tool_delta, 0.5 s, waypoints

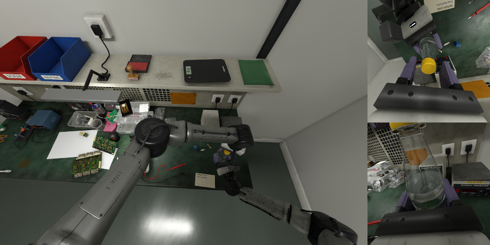R 217 715 195, -21 0 98, 98 0 21, 57. L 220 601 186, 0 100 0, -88 0 48, 53. Base. Head 0 60. Camera 875, 0 87 50, 100 0 0

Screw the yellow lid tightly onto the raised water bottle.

R500500500499500500497 L515512455500500500500 B500500500
